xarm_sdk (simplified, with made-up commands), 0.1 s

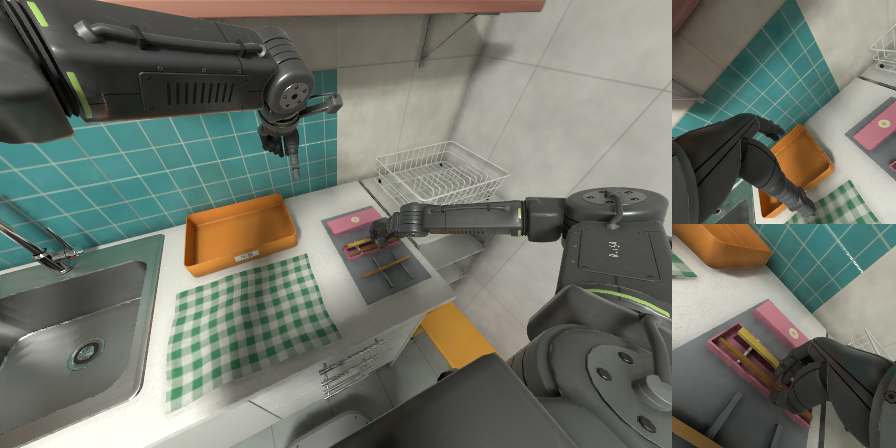R 501 -340 47, 0 -2 -100, 100 2 0, 17, tips 12 25 104, 20 54 105, 6 55 105, -8 35 54, -18 33 49. L 559 -113 348, 0 0 -100, -100 0 0, 81, tips 13 11 103, 20 -89 104, 6 -90 105, -8 -34 56, -18 -33 50. Base. Camera 130 -35 588, 65 -28 -71, -39 -92 0
right.set_servo_cartesian([501.4, -340.2, 47.1, 179.9, 1.3, 91.2])
right.set_gripper_position(178)
right.move_thumb(12.1, 24.9, 104.3)
right.move_index(20.2, 54.2, 105.1)
right.move_middle(5.6, 54.6, 105.2)
right.move_ring(-8.2, 34.7, 54.0)
right.move_little(-17.8, 32.7, 48.8)
left.set_servo_cartesian([558.5, -112.8, 347.6, 179.9, 0.1, -90.0])
left.set_gripper_position(850)
left.move_thumb(12.7, 10.6, 103.2)
left.move_index(19.7, -89.0, 104.3)
left.move_middle(5.5, -89.5, 105.2)
left.move_ring(-8.2, -33.8, 55.8)
left.move_little(-17.6, -32.6, 50.1)
base.move(0.0, 0.0, 0.0)

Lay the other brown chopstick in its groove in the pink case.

right.set_servo_cartesian([465.8, -372.1, 54.7, 180.0, 0.7, 90.6])
right.set_gripper_position(192)
right.move_thumb(12.3, 24.8, 104.3)
right.move_index(20.2, 54.7, 105.1)
right.move_middle(5.6, 55.1, 105.2)
right.move_ring(-8.3, 34.7, 54.5)
right.move_little(-17.5, 32.7, 48.9)
left.set_servo_cartesian([558.1, -112.8, 347.8, 179.8, 0.1, -90.0])
left.move_thumb(12.7, 10.3, 103.3)
left.move_index(19.7, -89.1, 104.2)
left.move_middle(5.6, -89.6, 105.2)
left.move_ring(-8.2, -33.8, 55.6)
left.move_little(-17.4, -32.6, 50.7)
base.move(0.1, 0.0, 0.0)
